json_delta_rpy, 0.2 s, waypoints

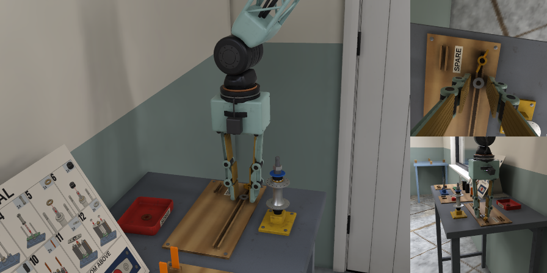R 863 -166 35, 0 0 -100, -100 1 0, 35. Camera 548 862 612, 34 -86 -37, -94 -35 -6

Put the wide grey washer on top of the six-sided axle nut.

{"arm": {"position": {"x": 0.0, "y": 0.1, "z": 0.3}, "grip": 0.09}}
